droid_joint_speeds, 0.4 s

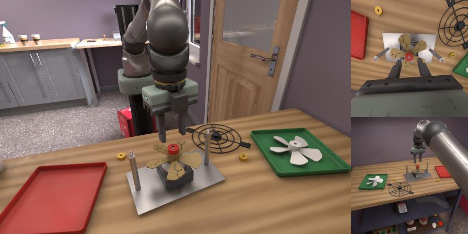R joints -17 59 -35 54 31 76 153, 724 21 1001, -1 0 -100, -26 97 0, 44. Torso joints 561. Base. Camera 1082 -63 1258, -84 22 -50, 27 96 -3

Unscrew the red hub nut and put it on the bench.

[0.00, 0.01, 0.00, 0.00, 0.00, -0.01, 0.01, 0.60, 0.000, 0.000, 0.000, 0.000]
